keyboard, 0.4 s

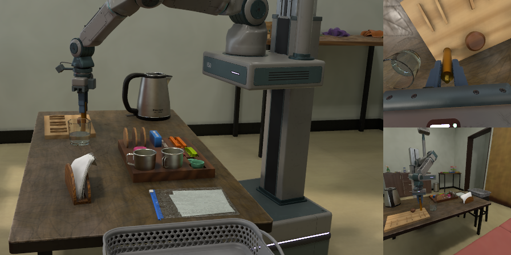R -383 412 1774, 0 100 -1, 10 1 100, 19. Base. Camera 512, 1 26 97, 100 -4 0

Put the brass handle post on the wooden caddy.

> d37 r45 s32 q22 x9
